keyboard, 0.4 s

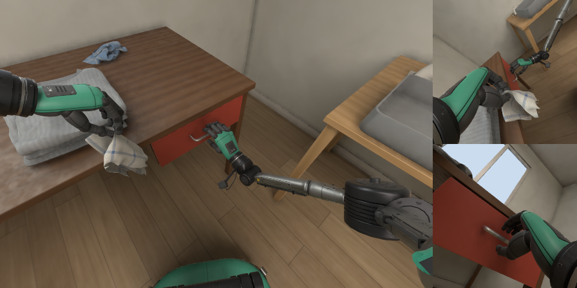R -19 531 448, -59 39 71, -25 -92 30, 40, tips 15 19 124, 21 74 125, 4 74 125, -13 75 122, -28 77 109. L -222 301 264, 13 98 11, -75 17 -63, 0, tips 15 -41 123, 21 -55 125, 5 -53 124, -13 -49 122, -28 -51 109. Base. Head -8 42. Camera 1236, 2 79 61, 100 -3 0

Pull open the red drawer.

R> a7 f5 w8
